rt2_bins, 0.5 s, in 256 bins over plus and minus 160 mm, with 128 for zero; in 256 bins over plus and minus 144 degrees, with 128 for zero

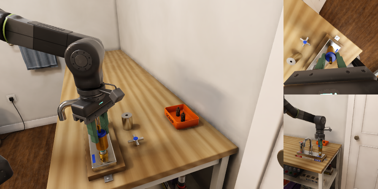R 302 -503 942, 0 0 -100, -100 -4 0, 34. Camera 22 -834 1262, 76 49 -44, 52 -85 -5

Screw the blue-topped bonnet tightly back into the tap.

0 128 128 118 128 128 128 255
